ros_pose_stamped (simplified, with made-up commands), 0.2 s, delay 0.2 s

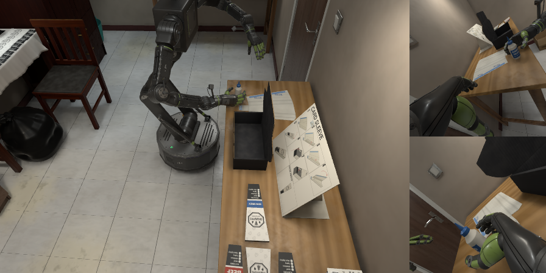R 404 -166 858, 32 94 -11, 95 -32 1, 66, tips 15 6 125, 21 87 125, 4 87 125, -12 87 122, -28 90 109. L 456 138 915, 14 -20 -97, -59 77 -24, 96, tips 15 12 123, 21 -106 124, 4 -106 125, -13 -107 122, -28 -104 102. Base. Camera 553 -1472 1901, -18 65 -74, 97 23 -3
right_pose: {position: {x: 0.4040, y: -0.1665, z: 0.8584}, orientation: {x: -0.606, y: -0.436, z: -0.542, w: 0.386}}
right_gripper: {position: 0.0661}
right_thumb: {thumb_x: 0.0151, thumb_y: 0.0060, thumb_z: 0.1245}
right_index: {index_x: 0.0210, index_y: 0.0870, index_z: 0.1253}
right_middle: {middle_x: 0.0039, middle_y: 0.0871, middle_z: 0.1251}
right_ring: {ring_x: -0.0123, ring_y: 0.0874, ring_z: 0.1218}
right_little: {little_x: -0.0276, little_y: 0.0899, little_z: 0.1088}
left_pose: {position: {x: 0.4562, y: 0.1378, z: 0.9146}, orientation: {x: -0.319, y: 0.940, z: -0.116, w: 0.034}}
left_gripper: {position: 0.0960}
left_thumb: {thumb_x: 0.0151, thumb_y: 0.0121, thumb_z: 0.1231}
left_index: {index_x: 0.0211, index_y: -0.1057, index_z: 0.1242}
left_middle: {middle_x: 0.0040, middle_y: -0.1063, middle_z: 0.1253}
left_ring: {ring_x: -0.0125, ring_y: -0.1068, ring_z: 0.1216}
left_little: {little_x: -0.0281, little_y: -0.1044, little_z: 0.1022}
base: {forward: 0.0000, left: 0.0000, turn_left: 0.000}

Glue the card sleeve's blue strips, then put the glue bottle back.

right_pose: {position: {x: 0.4030, y: -0.1647, z: 0.8591}, orientation: {x: -0.606, y: -0.437, z: -0.541, w: 0.385}}
right_gripper: {position: 0.0662}
right_thumb: {thumb_x: 0.0152, thumb_y: 0.0057, thumb_z: 0.1245}
right_index: {index_x: 0.0210, index_y: 0.0877, index_z: 0.1253}
right_middle: {middle_x: 0.0040, middle_y: 0.0872, middle_z: 0.1248}
right_ring: {ring_x: -0.0127, ring_y: 0.0877, ring_z: 0.1218}
right_little: {little_x: -0.0280, little_y: 0.0899, little_z: 0.1088}
left_pose: {position: {x: 0.4563, y: 0.1377, z: 0.9145}, orientation: {x: -0.319, y: 0.940, z: -0.116, w: 0.034}}
left_thumb: {thumb_x: 0.0150, thumb_y: 0.0119, thumb_z: 0.1231}
left_index: {index_x: 0.0211, index_y: -0.1056, index_z: 0.1242}
left_middle: {middle_x: 0.0040, middle_y: -0.1062, middle_z: 0.1253}
left_ring: {ring_x: -0.0126, ring_y: -0.1069, ring_z: 0.1215}
base: {forward: -0.0002, left: -0.0003, turn_left: 0.000}
